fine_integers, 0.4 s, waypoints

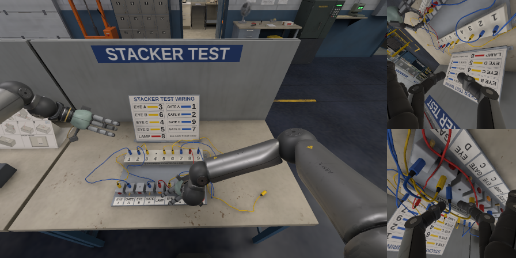R 461 54 106, 54 22 -81, -67 69 -26, 22, tips 0 -20 145, 23 103 129, 0 19 146, -23 101 131. L 614 365 314, 22 -72 -65, 61 62 -49, 23, tips 0 21 145, 23 -102 129, 0 -19 147, -23 -99 133. Base. Head 0 45. Camera 137 3 790, 70 0 -71, 0 -100 0
46085,5431,10596,-10328,22934,-296,2185,0,-2041,14459,2303,10268,12895,0,1914,14617,-2303,10106,13061,61402,36538,31434,7136,24008,-9588,2279,0,2109,14481,2303,-10237,12910,0,-1940,14661,-2303,-9860,13270,0,0,0,-4,7862

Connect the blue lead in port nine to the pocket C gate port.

47623,5346,8208,-10388,23021,-342,2202,0,-2056,14455,2303,10275,12887,0,1925,14612,-2303,10386,12789,61423,36532,31426,7134,24015,-9595,2292,0,2097,14471,2303,-10220,12945,0,-1952,14659,-2303,-10204,12927,-4,3,-2,-1,7865
